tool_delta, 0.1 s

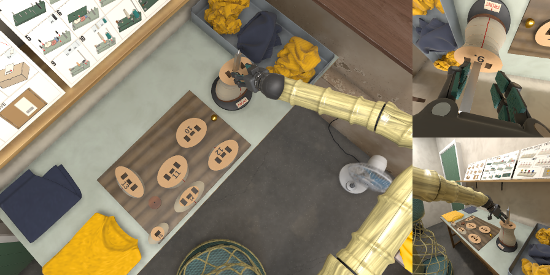R 137 1149 563, -36 75 56, -84 0 -54, 55. Base. Camera 1452, -1 97 26, 100 1 0

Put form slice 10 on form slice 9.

R516529510515502517500
